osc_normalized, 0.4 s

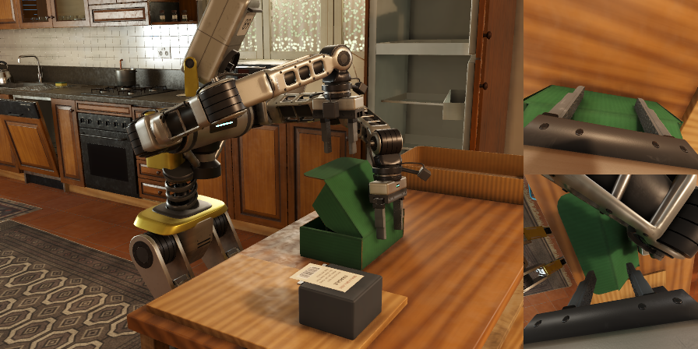R 477 -19 1112, 7 -1 -100, 100 -1 7, 55. L 594 13 920, 11 -8 -99, -1 -100 8, 90. Base. Camera 1086 -1204 1405, -56 79 -26, 82 57 -3

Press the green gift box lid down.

[-0.057, 0.004, -0.162, 0.008, -0.012, 0.015, 0.00, 0.000, 0.000, 0.000, 0.000, 0.000, 0.000, -0.64, 0.000, 0.000, 0.000]
